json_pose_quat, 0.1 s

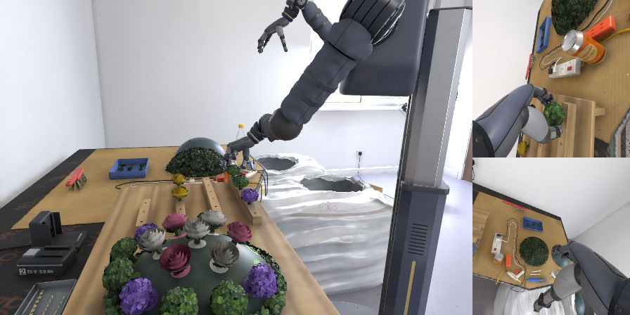R 456 -394 603, 0 0 -100, 100 0 0, 96, tips 15 -12 123, 21 106 124, 4 106 125, -13 107 122, -28 104 102. L 506 -67 134, 7 46 -88, -99 16 0, 43, tips 15 -18 124, 24 -76 125, 7 -76 125, -10 -40 62, -21 -39 56. Base. Camera 71 1004 471, 36 -90 -24, -93 -37 1
{"right": {"position": [0.456, -0.394, 0.603], "rotation": [0.000, -0.707, -0.708, 0.000], "gripper": 0.096, "thumb": [0.015, -0.012, 0.123], "index": [0.021, 0.106, 0.124], "middle": [0.004, 0.106, 0.125], "ring": [-0.013, 0.107, 0.122], "little": [-0.028, 0.104, 0.102]}, "left": {"position": [0.506, -0.067, 0.134], "rotation": [0.184, -0.629, 0.739, 0.158], "gripper": 0.043, "thumb": [0.015, -0.018, 0.124], "index": [0.024, -0.076, 0.125], "middle": [0.007, -0.076, 0.125], "ring": [-0.010, -0.040, 0.062], "little": [-0.021, -0.039, 0.056]}, "base": [0.000, 0.000, 0.000]}

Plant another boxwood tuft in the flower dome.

{"right": {"position": [0.456, -0.393, 0.603]}, "left": {"position": [0.507, -0.065, 0.150], "gripper": 0.027, "thumb": [0.015, -0.028, 0.123], "index": [0.023, -0.069, 0.125], "middle": [0.006, -0.071, 0.124], "ring": [-0.010, -0.040, 0.059], "little": [-0.020, -0.040, 0.054]}}
